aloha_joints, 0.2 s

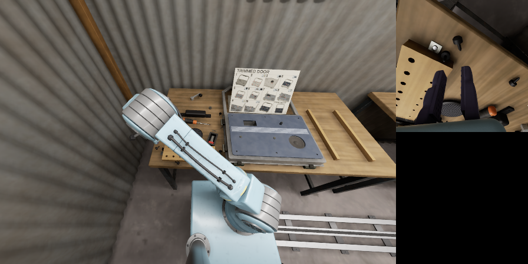R joints -63 50 -19 92 10 49 67, 413 437 94, -2 0 -100, 74 68 -1, 22. Torso joints 564. Base. Head 0 55. Camera 11 185 741, 57 0 -82, 0 -100 0
[-1.101, 0.881, -0.337, 1.608, 0.181, 0.857, 1.176, 0.30, 0.564, 0.000, 0.000, 0.000, 0.000, 0.961]

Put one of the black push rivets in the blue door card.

[-1.116, 0.907, -0.332, 1.602, 0.191, 0.822, 1.186, 0.30, 0.564, 0.000, 0.000, 0.000, 0.000, 0.961]
